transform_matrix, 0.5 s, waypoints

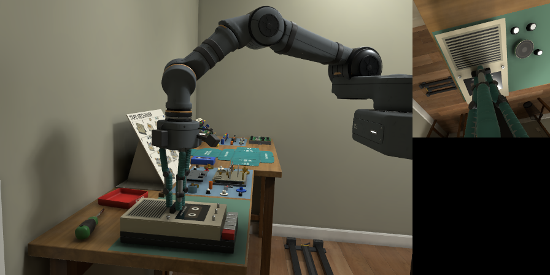R 580 64 83, 0 0 -100, 50 -87 0, 20. Base. Camera 399 845 350, 14 -98 -13, -99 -15 3
matrix: 0.868 0.497 0.004 0.580 0.497 -0.868 0.004 0.064 0.005 -0.001 -1.000 0.083; gripper: 0.020
base: 0.000 0.000 0.000

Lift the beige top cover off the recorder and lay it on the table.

matrix: 0.867 0.498 0.005 0.581 0.498 -0.867 0.004 0.064 0.007 -0.001 -1.000 0.091; gripper: 0.010
